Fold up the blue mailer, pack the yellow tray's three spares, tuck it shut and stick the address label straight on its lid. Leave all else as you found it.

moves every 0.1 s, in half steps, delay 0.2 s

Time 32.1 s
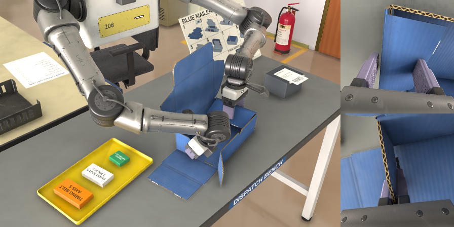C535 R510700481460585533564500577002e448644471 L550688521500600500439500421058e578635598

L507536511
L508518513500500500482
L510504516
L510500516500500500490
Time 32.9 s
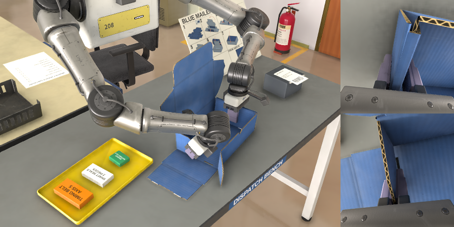C535 R510700481460585534564499577002e448644471 L552696524498600497439497421022e577637603

L508506513506500496493
L505512510505500497504
L506518513
L508524513
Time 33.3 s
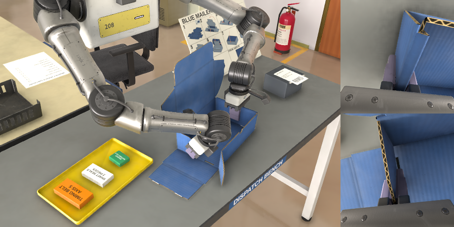C535 R510700481460585534564500577002e449644471 L554696525499600499439498421009e578637604

L508526513
L508522513
hold
hold
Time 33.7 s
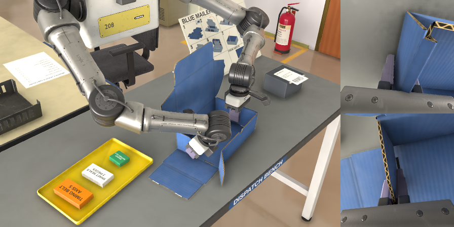C535 R510700481460585534564500577002e449644471 L554698526499600499439498421014e577637604

L504506508503500499506
L501494504503500499486
L503490505
L504490508
L504494508
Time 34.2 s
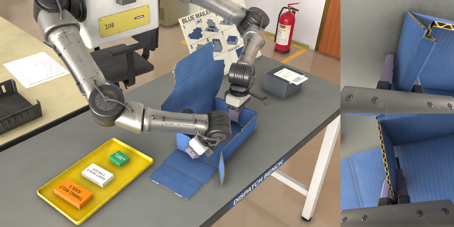C535 R510700481460585534564500577002e449644471 L554697526500600499439499421020e578637604

hold
L507502511
L507510511500500500506
L508514513
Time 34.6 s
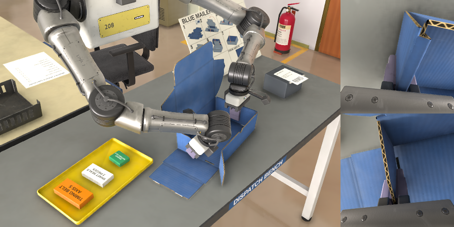C535 R511700481460585534564499577002e449644471 L554697526500600500439500421008e578637603

L510518516
L508520513
L508522513
hold
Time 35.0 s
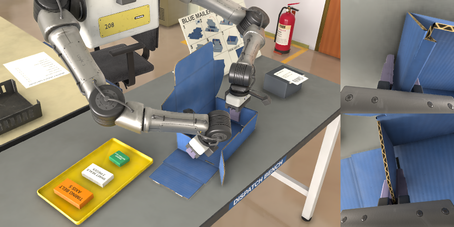C535 R511700481460585534564500577002e449644471 L554698526500600500439500421015e578637604

hold
hold
R499502504
hold
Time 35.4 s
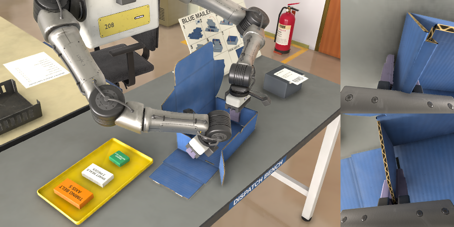C535 R511700481460585534564500577002e449644471 L554698526500600500439499421015e577637604

hold
hold
hold
R501500504
hold
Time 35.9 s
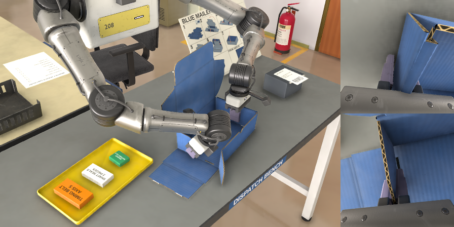C535 R510700482460585534564500577002e449644471 L554698526500600500439499421015e578637604

hold
R501502503
R501502503500500500532 L506516513503500499485
L502506507
L497496501
R496504499 L494494498500500500500
R494504494
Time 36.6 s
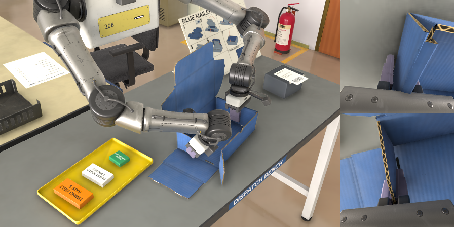C535 R511699482460585533564500577002e449644471 L555698527500600500439500421015e578637604

R492502491
R496494492502498501500e501488490 L498502499
R506472487e509470484
R520448477500500500500e519452479
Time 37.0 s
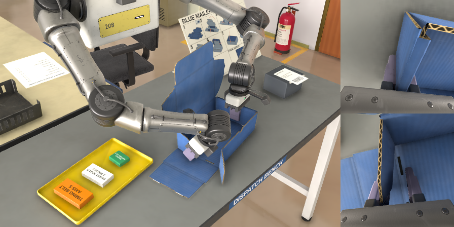C535 R510700481460585534564500577031e448644471 L554698527500600500439500421008e578637604

R524436470e524442478
R524436470e523442482
R521440473501498498500e522444484
R521448475501494498466e521454492
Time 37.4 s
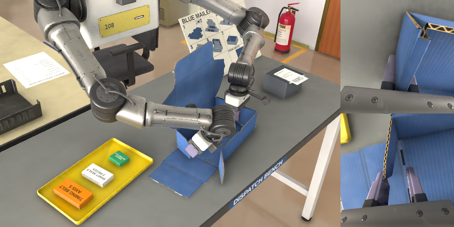C535 R512692478460585534564500577034e451636467 L554698527500600500439500421008e578637604

R523466476501484492500e523468499
R526484477502468486500 L500502500
R531496476502454480500
R536498474502444475500
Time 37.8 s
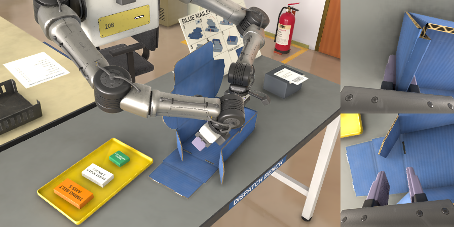C535 R518680471460586532559498580034e456626465 L554698526500600500439500421008e578637604

R538502474502440473500
R540502475505438472500
R540502473505438472500
R540500473503438472500
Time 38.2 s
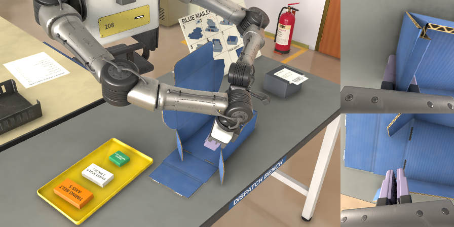C535 R525679466465592519524489596001e461622468 L554698526500600500439500421008e578637604

R540500475503438472500
R540500475503438472500
R542500476503438472500e510488503
R539498477502440473500e512486502 L500500500
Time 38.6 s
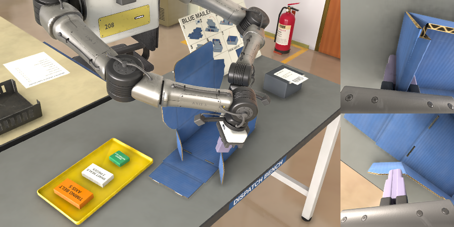C535 R532679461476597510483485597000e464620469 L554698526500600500439500421008e578637604

R525476487501460484500 L499478502
R510456501 L500454506
R502450520 L504448520
R499462535501502498500 L508460534500502500500
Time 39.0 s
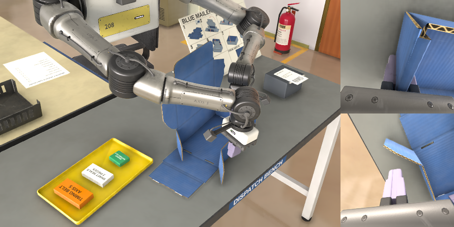C535 R540679456492599506442490581000e465618470 L554697527500600500439500421008e578637604

R497480554500504500500 L508478553
R498494565500506500500 L507492563499504502500
R499500573 L509500570499504502500
R499502575502504501500 L510502573499504502500
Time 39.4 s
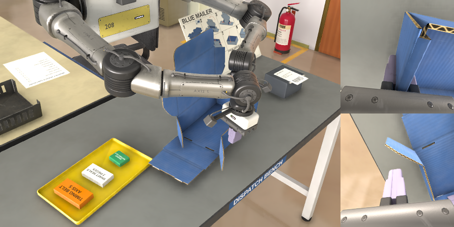C535 R541670461493600505440492579000e463615466 L555688532501600500438501421008e580632611

R498518571502504501500 L508518568502504501500
R499536561500504500500 L506536559502504501500
R499548544 L505546542
R499546529500502500500 L504544527
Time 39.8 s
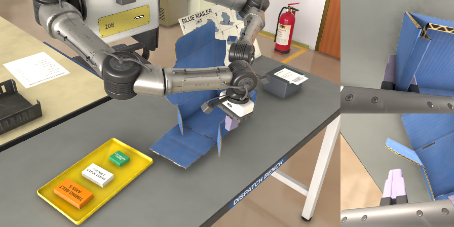C535 R541671478493600506443491582000e463618467 L557689548500600500436500424008e581627625

R500530513 L502530513
hold
L502502501500502500500
R500500500
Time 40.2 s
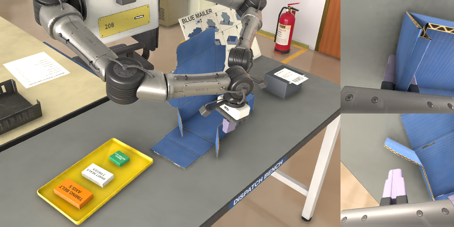C535 R540679485494600506444492582000e463623470 L558697554500600501435501424008e579628630

hold
R500504500500498500500
R504538501497480495500e504510508
R507578504494460492500e505528518
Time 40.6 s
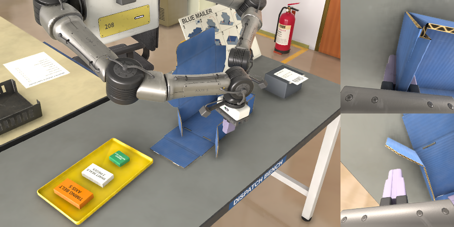C535 R540679485494600506444492582000e463623470 L558698555500600500434500425008e579627630

R504584508494458492500e500534519
R496564505496468492500e493526508
R482536498496482492500
R464520495497490497500
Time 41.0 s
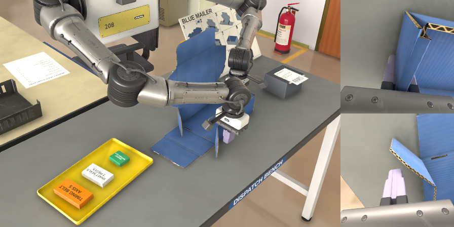C535 R541692486497600502428496569000e464628473 L558698555500600500434500425008e579627630

R435508492
R411504488
R415502491
R437500499
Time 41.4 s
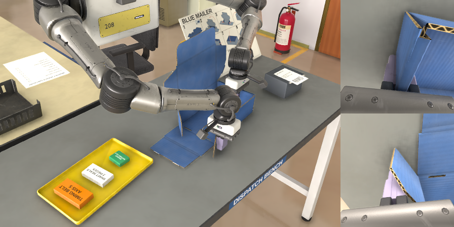C535 R536697486500600500421500561000e457630468 L558698555500600500434500425008e579627630

R469500505
R489500503
hold
hold
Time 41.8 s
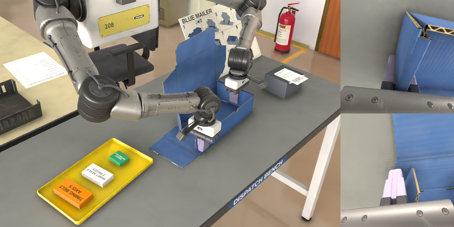C535 R520697485500600500421500562000e445631461 L558698555500600500434500425008e579627630

R492498518
R485496539
R489496560
R499498569
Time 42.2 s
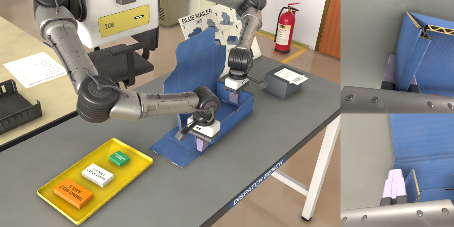C535 R520697486500600500421500562000e445631460 L558698555500600500434500425008e579627630

R508498574e527506519
R511500569e532506523
R525500554e536504526
R536500537
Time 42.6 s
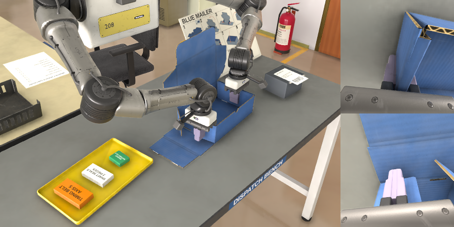C535 R519697497500600500421500562000e448633463 L558698555500600500434500425008e579627630

R551500518
R558500508
R557498506501500498500
R543496510502500501500
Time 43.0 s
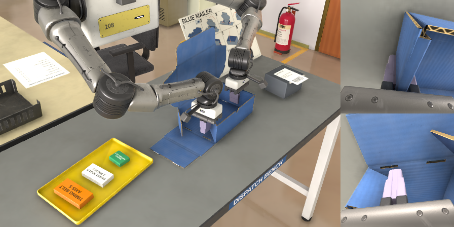C535 R526697508499600500421500562000e456634469 L558698555500600500434500425008e579627630

R508486540508500509500
R475476570515500519500
R460476565517500520500
R459480537515500519500
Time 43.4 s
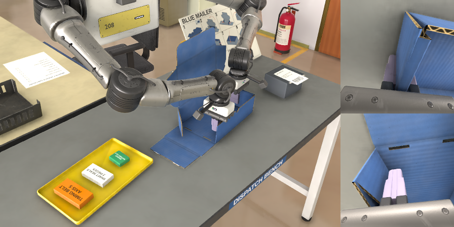C535 R534696510498600501421498562000e463634476 L558698555500600500434500425008e579628630

R449484507517500520500
R439484487518500523500
R433488468518500523500e460498462
R434490456516500522500
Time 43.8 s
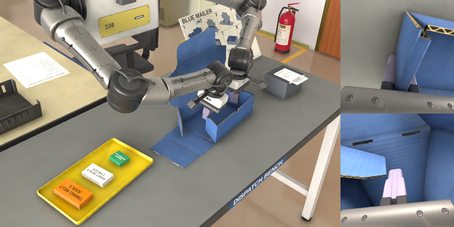C535 R525691521483597514423478560000e462635476 L558698555500600500434500425008e579628630

R448494441515500519500
R463498433512500516500
R480500433510500514500
R487500435513502511500
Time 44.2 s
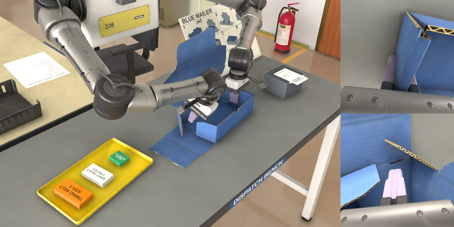C535 R512689512468591525428459556000e453635468 L558698555500600500434500425008e579627630

R477500442517506506500
R457500450523510501500
R450500467521512499500
R452502485520512498500
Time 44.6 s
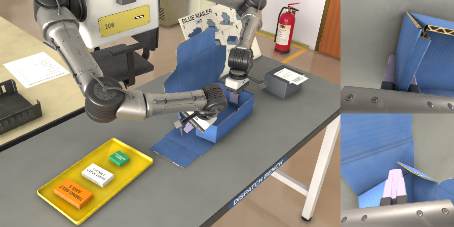C535 R508688498462586535432449553000e447635463 L558698555500600500434500425008e579627630

R454502512518512497500
R453504535518510497500
R462504547515508499500e455520496
R479502546511506499500e477514501
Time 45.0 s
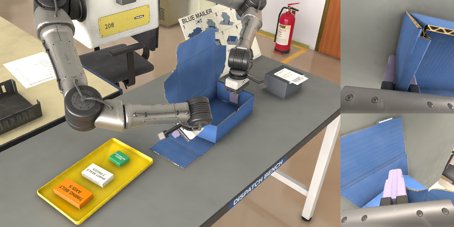C535 R498689495467580550436442550000e433639459 L558698555500600500434500425008e579627630

R507500544505504497500e503512509
R530498543499502497500e531508516
R547498536485492500500e561494520
R555496524474484502500e583478523
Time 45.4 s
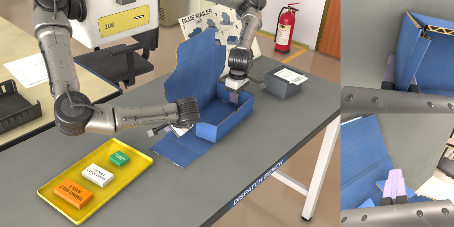C535 R493689504471576558438439549000e428642459 L558698555500600500434500425008e579627630

R563498518472480508500
R566500517475482513500
R554500522482486511500
R534498532489492507500
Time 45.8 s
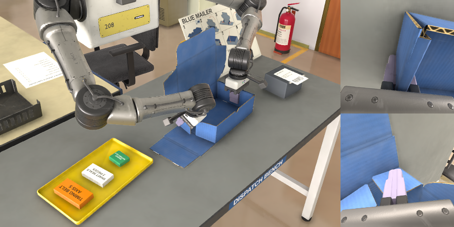C535 R503688510467582546434445551000e444639464 L558698555500600500434500425008e579627630

R512500548
R497500560
R491500560
R497498549499500497500
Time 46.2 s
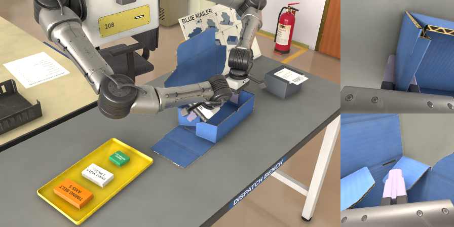C535 R512688517457584534434446552000e457637472 L558698555500600500434500425008e579627630

R531492522491500489500
R562484497484498478500
R561478480483494474500
R536478472486488477500e511466487
